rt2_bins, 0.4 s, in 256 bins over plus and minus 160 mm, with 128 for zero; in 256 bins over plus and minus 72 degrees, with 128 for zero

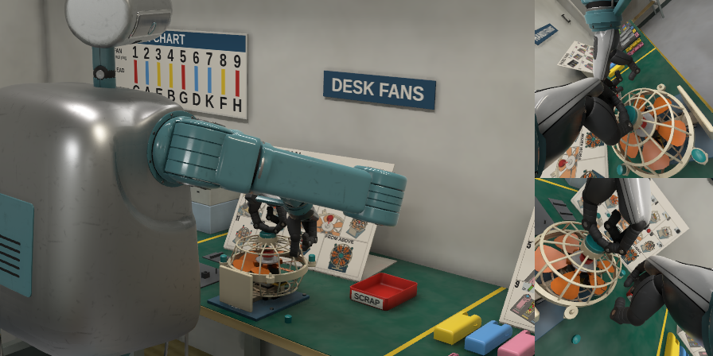R 488 -91 925, 0 -1 -100, 96 29 -1, 14, tips 17 26 106, 17 68 108, 6 43 74. L 493 8 948, 0 -2 -100, -27 96 -2, 0, tips 18 -41 105, 20 -50 106, 6 -45 63. Base. Camera -754 -1112 1478, 72 65 -23, 67 -74 1

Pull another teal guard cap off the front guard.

0 177 147 117 128 128 162 217 128 128 128 128 128 128 128 128 128 128 128 128 128 128 128 255 128 128 128 128 128 128 128 128 128 128 128 128
